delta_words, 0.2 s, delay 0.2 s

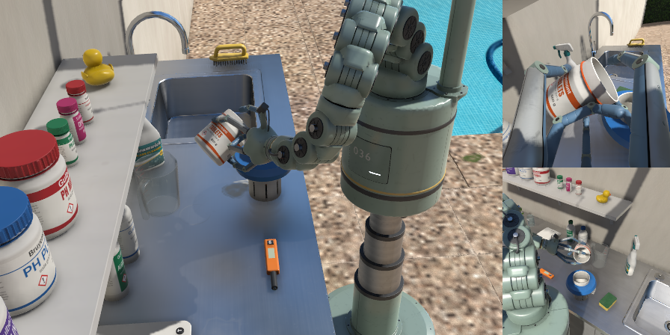R -94 769 1239, -57 29 77, 50 87 4, 102, tips 0 -57 195, 71 -23 191, 32 45 196, -35 48 195, 37 12 115. Camera 1008, -3 57 82, 100 5 0

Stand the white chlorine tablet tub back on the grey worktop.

R up 9 near 33 tipaway 9 ccw 9 tipright 10 close 15t500516499i500500500m492489499r507489500l500500500
